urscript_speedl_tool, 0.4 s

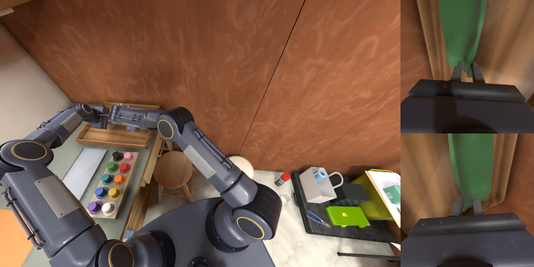R -326 635 550, 5 85 52, 9 -53 85, 22. L -501 634 566, 6 85 53, -9 53 -84, 22. Base. Camera 674, 0 80 60, 100 0 0

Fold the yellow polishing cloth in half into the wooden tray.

speedl(in_tool([0.000, -0.017, -0.057, 0.15, 0.01, 0.00]), a=5) # right
rq_move(197) # right
speedl(in_tool([0.001, 0.017, -0.056, -0.15, -0.01, 0.00]), a=5) # left
rq_move(196) # left
set_base([0.000, 0.000, 0.000])
